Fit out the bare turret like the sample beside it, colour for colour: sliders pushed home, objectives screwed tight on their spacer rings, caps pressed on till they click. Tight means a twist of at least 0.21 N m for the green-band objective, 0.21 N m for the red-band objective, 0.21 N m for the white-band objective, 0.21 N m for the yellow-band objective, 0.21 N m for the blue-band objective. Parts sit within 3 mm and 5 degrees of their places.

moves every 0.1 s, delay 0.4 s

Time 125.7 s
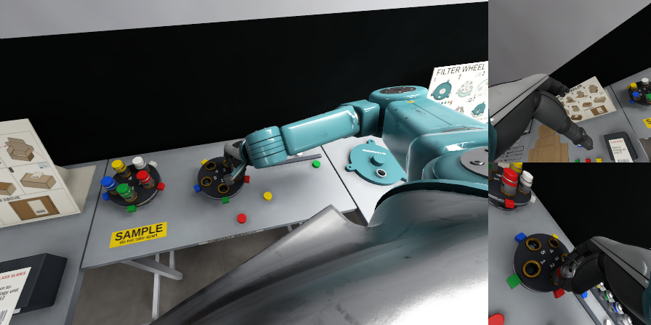C553 R497618325499600500457500590025t514526624i524566625m507567625e580564324 L375516267500600500552500415096t515512623i521394624m504394625e377522200 E469554

R500500499500447500500e524466498
R499499500500453501500t501497500i500504500e509464504
R499499500500457501500i500502500e497462509
R500499501500462501500
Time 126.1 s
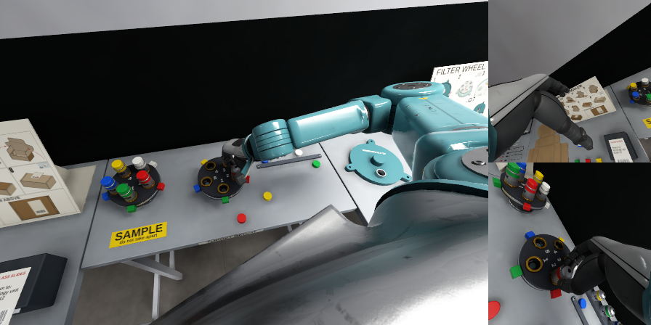C553 R497618325501600499427501569031t514524624i524569625m507570626e584562323 L375516267500600500552500414096t515512623i521394624m504394625e377522201 E469554

R500499502500466501500e489479508
R500500502500468500500
R500500502500466500500
R500500499499461500500
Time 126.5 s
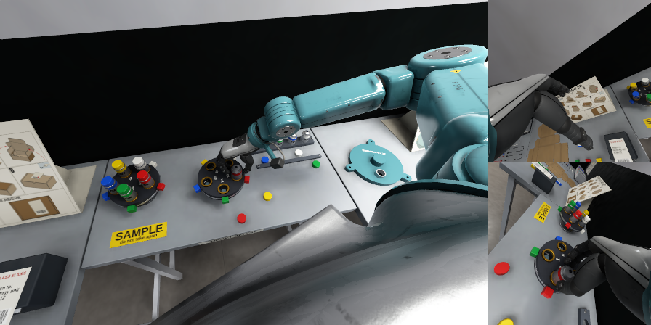C553 R497618325501600500400501507038t515521624i524573625m507573626e589547325 L375516267500600500552500415096t515512623i521394624m504394625e377522200 E469554

R499499499499458500500
R499499499500452500500
R499500499500445500500e454505512
R499501500500442500500
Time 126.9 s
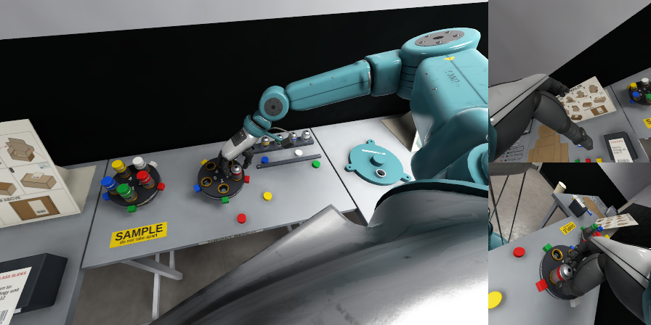C553 R497618325500600500409501458038t515520624i524574625m507573626e584542328 L375516267500600500552500415096t515512623i521394624m504394625e377522200 E469554

R500500501501441500500
R500500500501440499500e448500503
R500500500501440499500
R500501500501440499500e456494497
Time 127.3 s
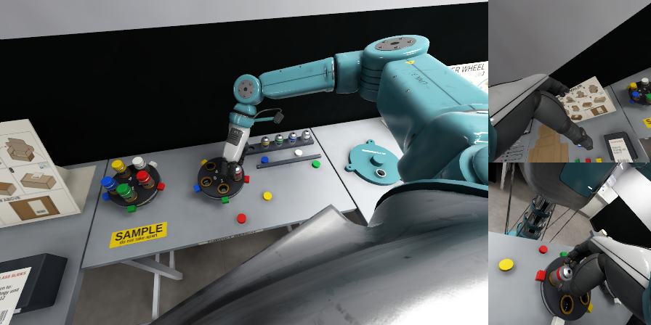C553 R496618325500600500452500412038t515520624i524574625m507573626e569546332 L375516267500600500552500415096t515512623i521394624m504394625e376522200 E469554

R500501501502440500500t500501500i500499500m500498500
R500501501502447500500t500505500i500495500m500494500
R501503501501457499500e481495497
R500503501501473499500t500504500i500495500m500494500
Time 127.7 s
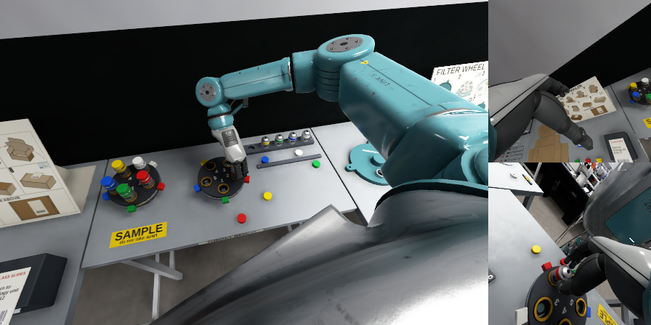C553 R496617325499600499547499412038t515520624i524574625m507573626e548547333 L375516267500600500552500415096t515512623i521394624m504394625e377522200 E469554

R500502500501489500500t500504500i500495500m500494500
Rt500499500i500495500m500499500
Rt500501500i500499500m500498499
Rt501510498i499497499m500495498
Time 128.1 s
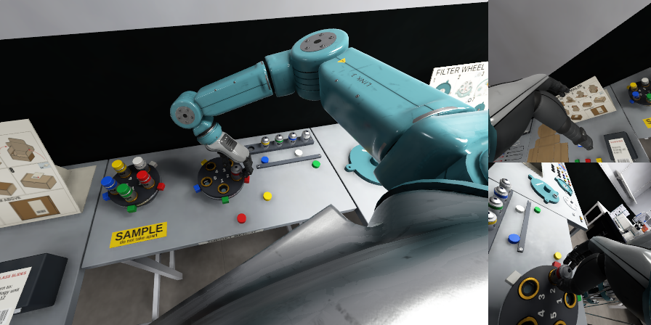C553 R496618325500600499592500460030t515524624i524570625m507569626e536545332 L375516267500600500552500415096t515512623i521394624m504394625e377522200 E469554

R500500501500511500500t501516496i499495498m499493497
R500500501500526500500i499494498
R500500500500541500500t502515496i499493498m499491497e515505503
R500500500500552500500m500491497
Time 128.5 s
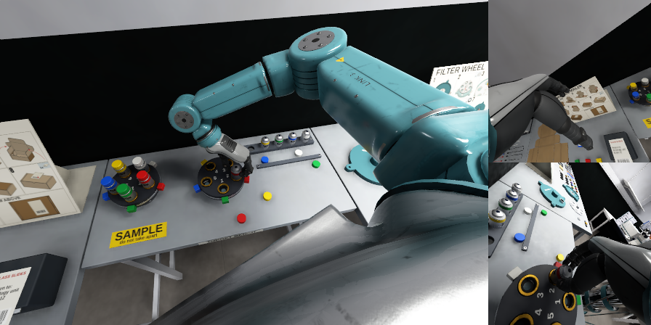C553 R496619325500600500595500469027t515524624i524567626m507566626e535544332 L375516267500600500552500414096t515512623i521394624m504394625e377522200 E469554

R500500500500557500500t502517496i499492498m500491497e532505504
R501500500500559500500t502519495i499491498m500490497
R501500500500559500500t503521494i498490497m500489496e548502500
R501500500500560501500
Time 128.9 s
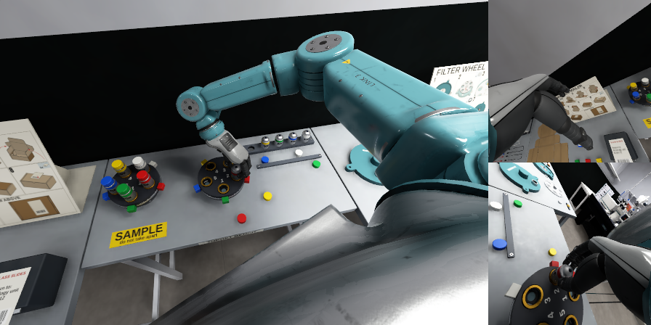C553 R496618325500600500572500431024t515526624i524566625m506565625e539546332 L375516267500600500552500414096t515512623i521394624m504394625e377522200 E469554

R501500500500560501500e553496494
R501500500500559501500
R501500500499554501500
R501500500499548501500e535489490
